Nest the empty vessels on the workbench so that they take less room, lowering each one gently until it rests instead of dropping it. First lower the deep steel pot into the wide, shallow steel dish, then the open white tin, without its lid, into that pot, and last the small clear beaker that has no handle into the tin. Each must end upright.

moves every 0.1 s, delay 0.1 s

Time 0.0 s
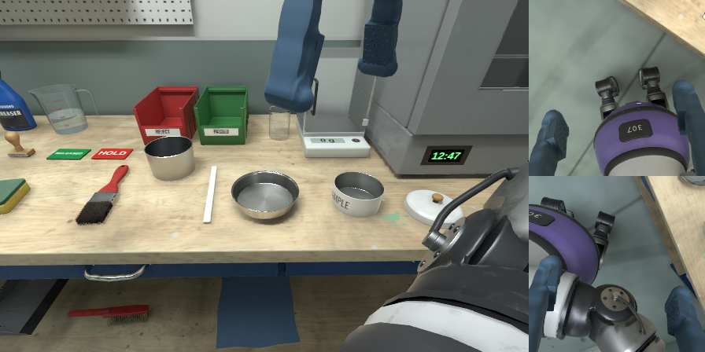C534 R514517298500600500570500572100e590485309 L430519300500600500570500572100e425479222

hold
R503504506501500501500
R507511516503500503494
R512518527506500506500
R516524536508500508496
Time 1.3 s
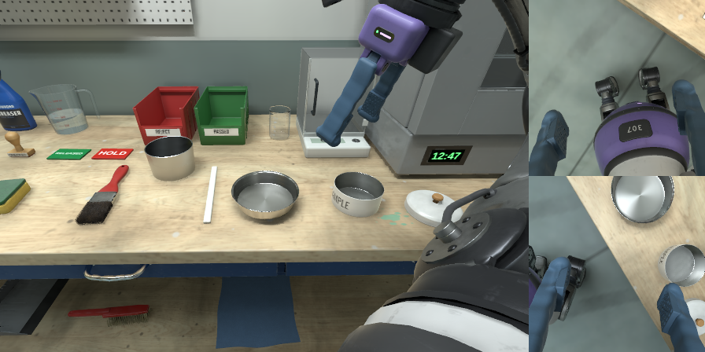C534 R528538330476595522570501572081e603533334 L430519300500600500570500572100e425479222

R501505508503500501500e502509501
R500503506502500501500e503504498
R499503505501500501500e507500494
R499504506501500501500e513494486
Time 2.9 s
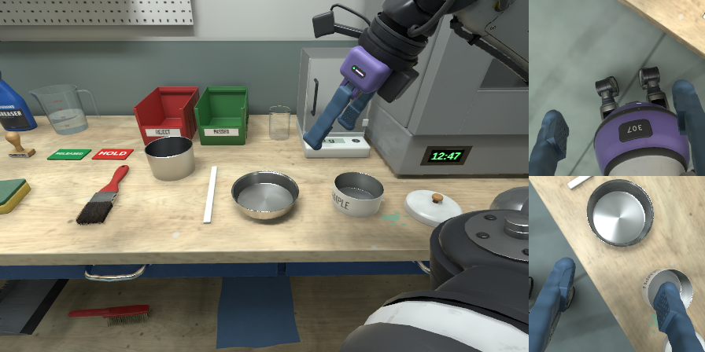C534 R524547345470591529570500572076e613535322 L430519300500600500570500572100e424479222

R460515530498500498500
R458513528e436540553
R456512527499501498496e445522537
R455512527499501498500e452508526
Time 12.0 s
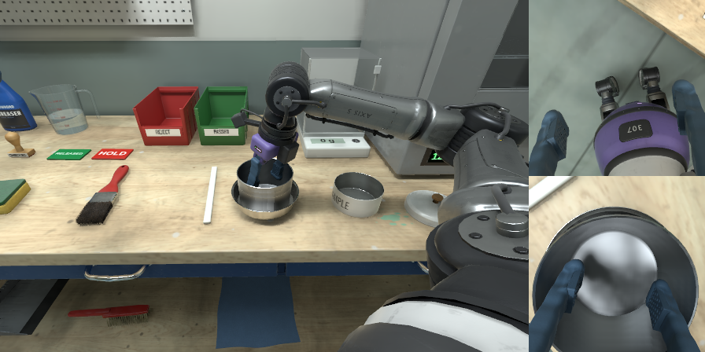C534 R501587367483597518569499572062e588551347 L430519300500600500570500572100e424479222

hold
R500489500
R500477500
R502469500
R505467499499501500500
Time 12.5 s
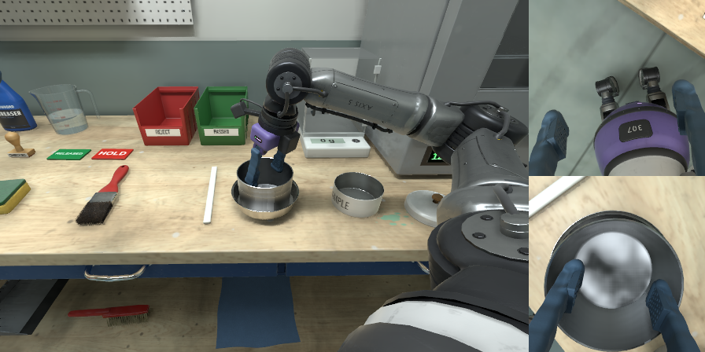C534 R501580367482597518569499572062e587550347 L430519300500600500570500572100e424479222

R514475499498505500500
R524485500498510499497
R534494500498514499500
R541500499497516498495
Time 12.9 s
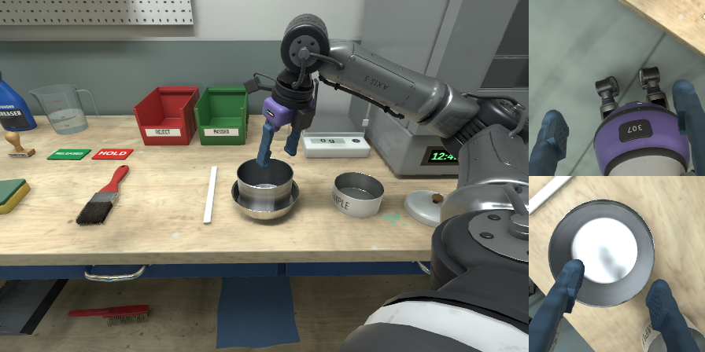C534 R509570366485597517577501564059e589548346 L430519300500600500570500572100e424479222

R544503499496516498500
R544504499496517498500
R544504499496517498500e530489469
R544504499497517498496e528490467
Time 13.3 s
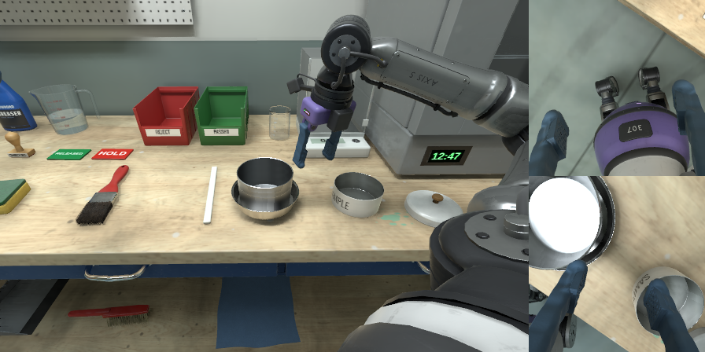C534 R528572366492599515591501542057e604542334 L430519300500600500570500572100e424479222

R544505499497517498500e524489467
R542506498496516498500e520490469
R535511499497514498500
R527516499498511499500
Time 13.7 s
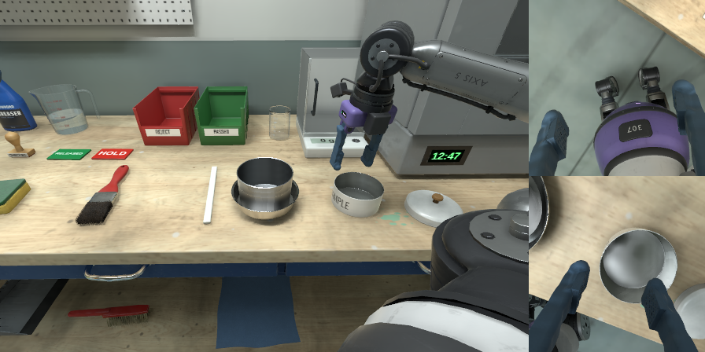C534 R547574366497599511598501518053e614537320 L430519300500600500570500572100e424479222

R516518500499506499500
R507517500
R502510500
R501503500
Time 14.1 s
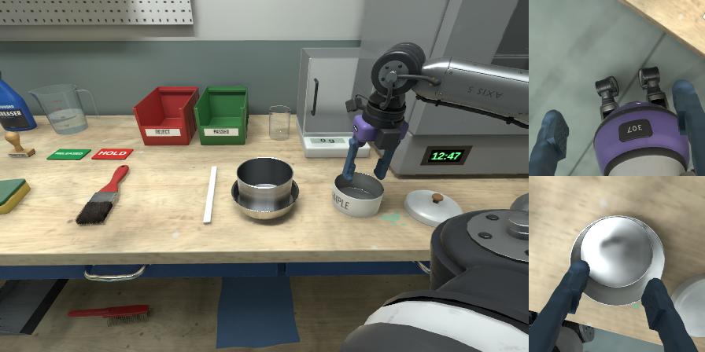C534 R553582365499599510599500510053e618534313 L430519300500600500570500572100e424479222

hold
hold
R500509503
R499517506
R499522506
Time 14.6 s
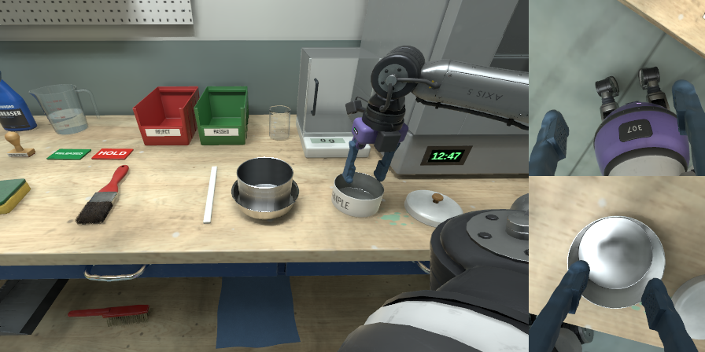C534 R553584366499599510599500510053e618534312 L430519300500600500570500572100e424479222

R500523504
R500520502
R500515501500500500532
R500509500
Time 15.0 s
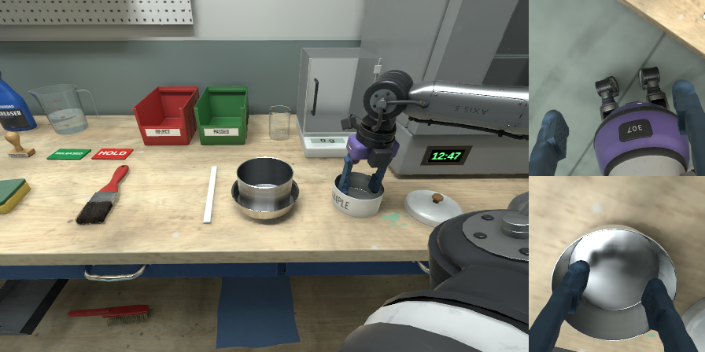C534 R553593368499599510599500510053e617534314 L430519300500600500570500572100e424479222

R500504500
hold
hold
hold
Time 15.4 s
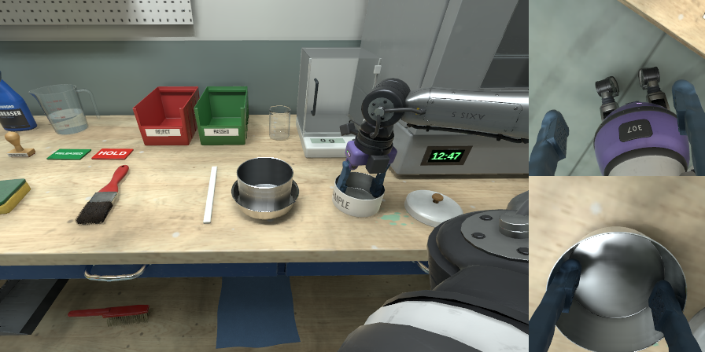C534 R553596368499599510599500510068e617534314 L430519300500600500570500572100e424479222

hold
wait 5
R500489499
R499477499
R496465501e500506503
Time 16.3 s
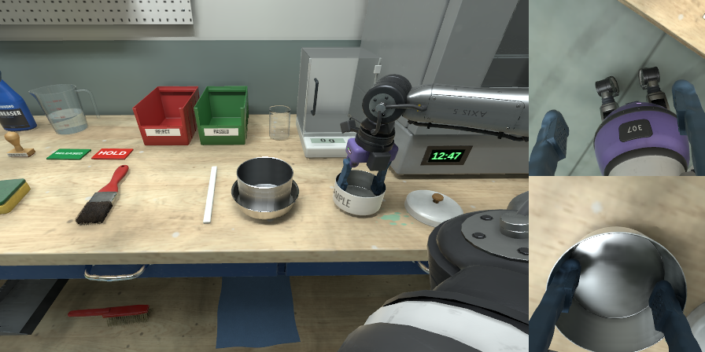C534 R553592368499600510599500510068e617533314 L430519300500600500570500572100e424479222

R491458501
R482457500
R473461500
R464471500
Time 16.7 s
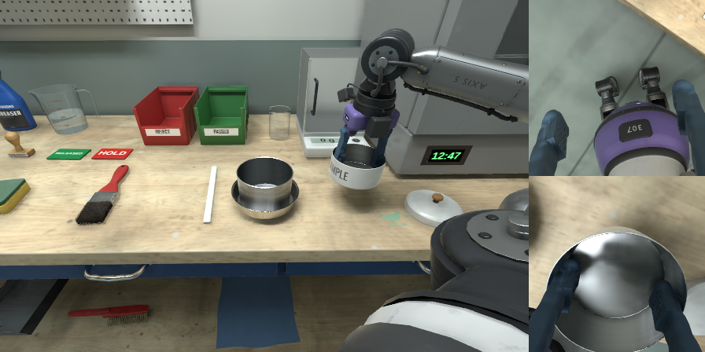C534 R547575368499599510599500510068e615536318 L430519300500600500570500572100e424479222

R457481500
R453489499
R451495499
R451498499
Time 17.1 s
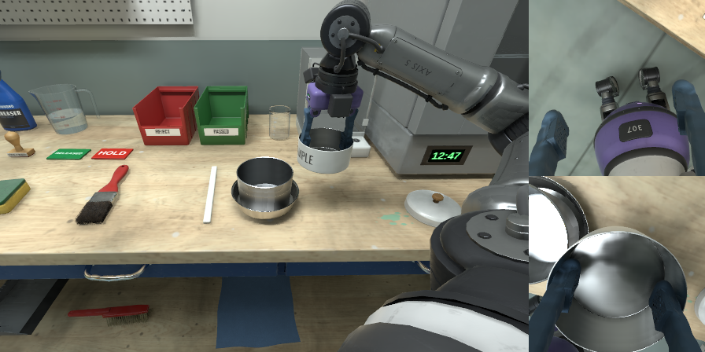C534 R528567367500600510599499510068e601543337 L430519300500600500570500572100e425479222

R452500499e455512531
R454502499e458505524
R459504499e464502518
R472507499e478499510
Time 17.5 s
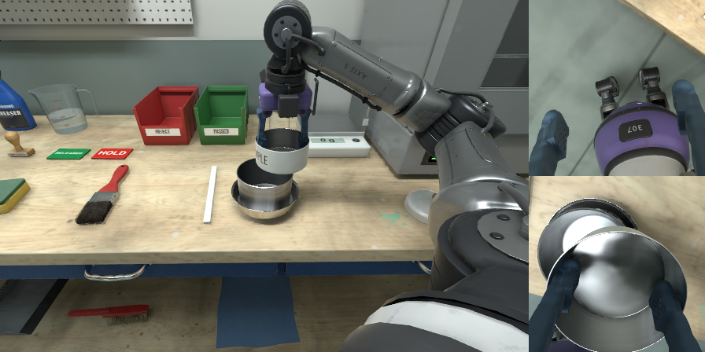C534 R507568367500600510599499510068e580548351 L430518300500600500570500572100e425479222

R485508500e493497503
R494505500
hold
hold
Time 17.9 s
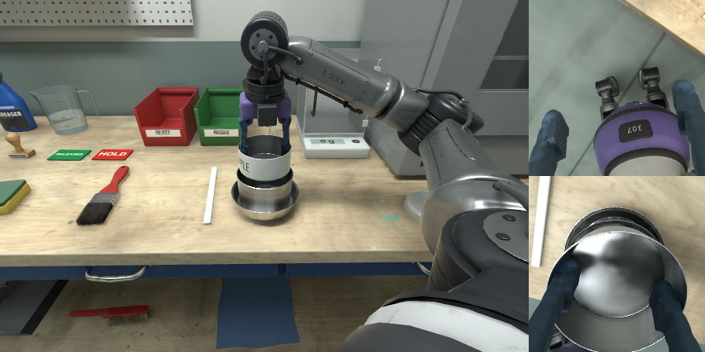C534 R501571367500600510599499510069e574548354 L430519300500600500570500572100e424479222

hold
hold
hold
hold
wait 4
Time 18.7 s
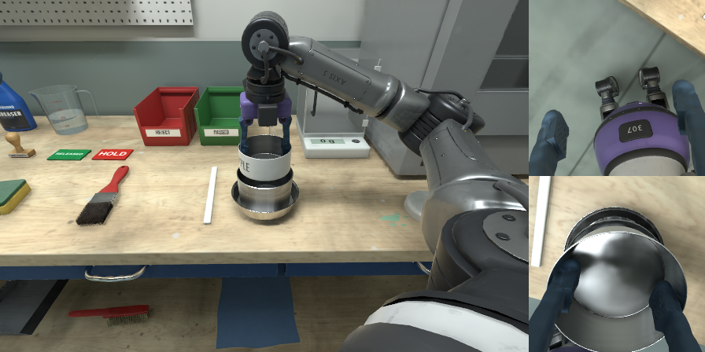C534 R501571367499600510599500510069e574548354 L430519300500600500570500572100e424479222

R500506500
R500512500
R500515500
R500515500
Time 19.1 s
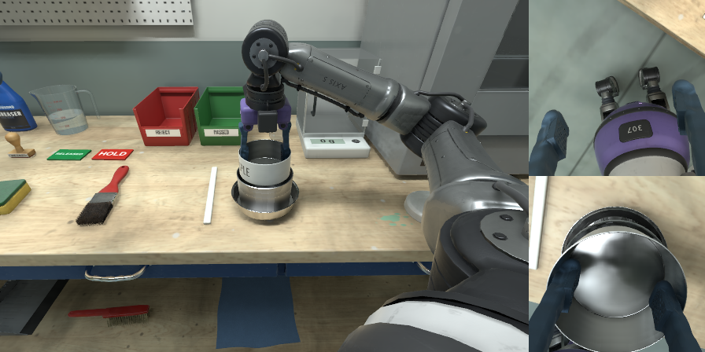C534 R501575367499600510599500510069e575549353 L430519300500600500570500572100e424479222

R500514500
R500514500
R500514500
R500513500
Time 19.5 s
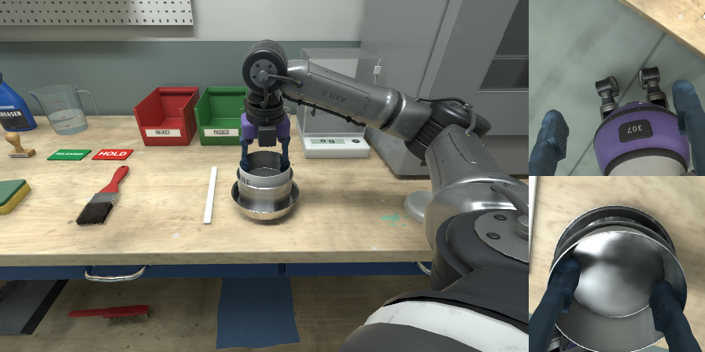C534 R501582367499600510599500510069e577551352 L430519300500600500570500572100e424479222

R500511500
R500508500
R500505500
R500504500
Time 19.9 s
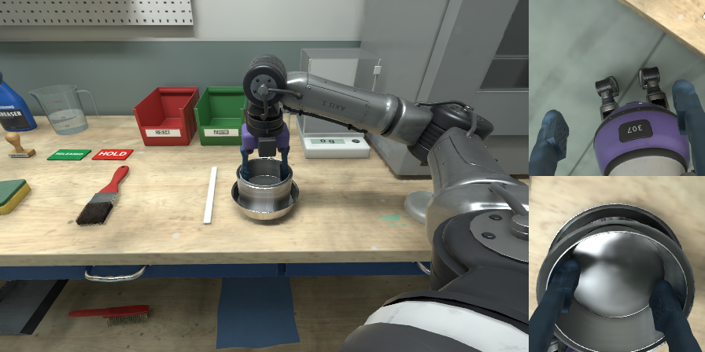C534 R501586367499600510599500510069e578552352 L430519300500600500570500572100e424479222

R500504500
R500505500
hold
hold
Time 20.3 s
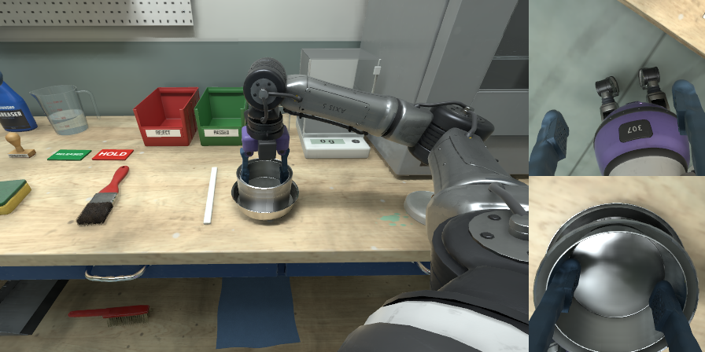C534 R501587367499599510599500510069e578552352 L430519300500600500570500572100e424479222

hold
R500501500500500500483
R500500500
hold
R500499500
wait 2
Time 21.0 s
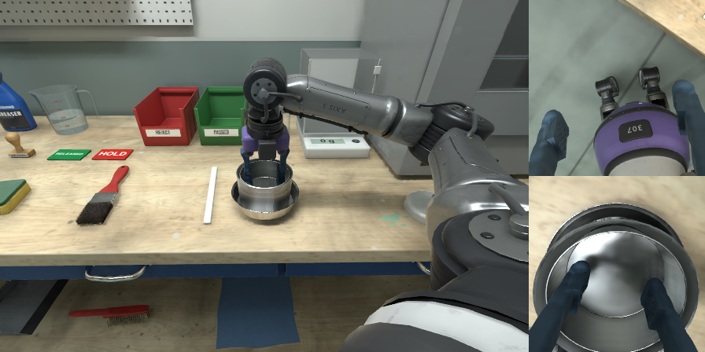C534 R501587367499599510599500510051e578552352 L430519300500600500570500572100e424479222

hold
hold
R500489500
R500476501
R500469503
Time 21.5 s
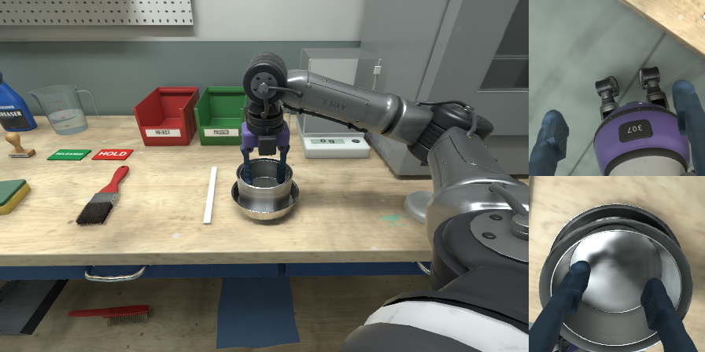C534 R501583367499599510599500510051e578552352 L430519300500600500570500572100e424479222

R501467507500500500505
R503474521503502500500
R505483536507504499510
R507491546510505499500
